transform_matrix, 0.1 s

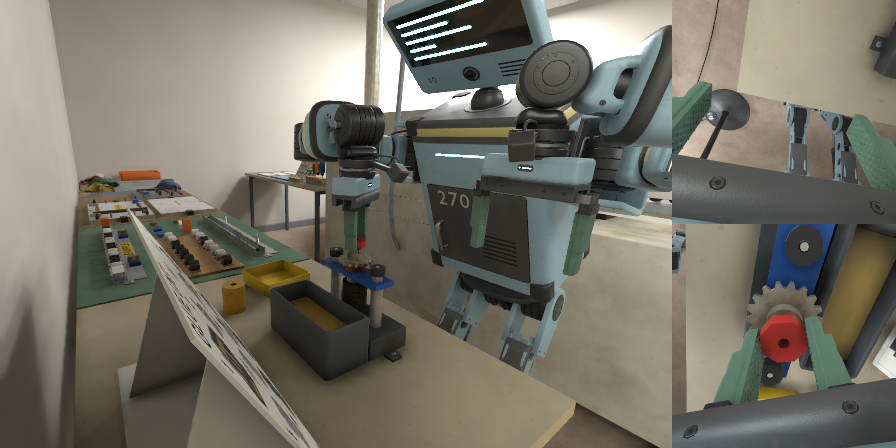R 472 -3 185, -1 0 -100, 90 44 0, 34. L 424 272 233, 1 -2 -100, 0 -100 2, 110. Base. Camera 873 472 369, -58 -78 -24, -80 59 2
right matrix: -0.438 0.899 -0.006 0.472 0.899 0.438 0.005 -0.003 0.007 -0.003 -1.000 0.185; gripper: 0.034
left matrix: 1.000 0.002 0.013 0.424 0.002 -1.000 -0.017 0.272 0.013 0.017 -1.000 0.233; gripper: 0.110
base: 0.000 0.000 0.000

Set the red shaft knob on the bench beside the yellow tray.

right matrix: -0.803 0.596 -0.007 0.472 0.596 0.803 0.001 -0.003 0.006 -0.003 -1.000 0.185; gripper: 0.022
left matrix: 1.000 0.002 0.013 0.424 0.002 -1.000 -0.017 0.271 0.013 0.017 -1.000 0.233
